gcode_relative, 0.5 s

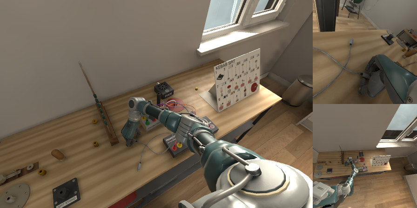R 498 -124 3, -10 -6 -99, -46 89 -1, 15, tips 18 26 106, 17 68 107, 7 43 74, -10 40 66, -22 39 59. Base. Camera 121 -43 740, 56 -33 -76, -51 -86 0

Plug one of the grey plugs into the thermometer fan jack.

G91 G1 X-5.0 Y-4.4 Z12.8 A-1.5 B4.1 C-30.4 S14.9
